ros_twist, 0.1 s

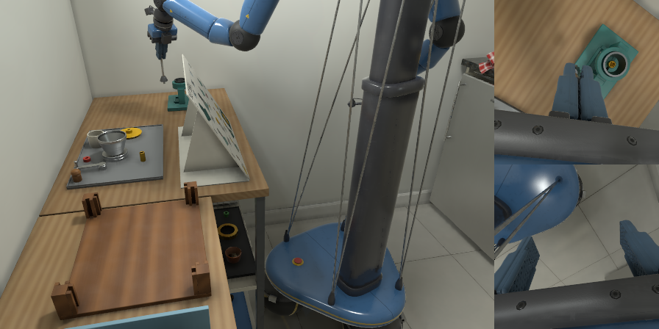R 143 -215 739, 10 0 -99, 76 -64 8, 94. L 574 477 1075, 42 4 -91, 8 -100 -1, 7. Base. Camera -874 897 1420, 77 -41 -49, -48 -88 -2

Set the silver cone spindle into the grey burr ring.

right_twist: {linear: {x: 0.000, y: 0.000, z: 0.000}, angular: {x: 0.00, y: 0.00, z: 0.00}}
right_gripper: {position: 0.094}
left_twist: {linear: {x: 0.077, y: -0.188, z: 0.026}, angular: {x: -0.03, y: -0.01, z: -0.34}}
left_gripper: {position: 0.000}
cmd_vel: {linear: {x: 0.000, y: 0.000}, angular: {z: 0.00}}
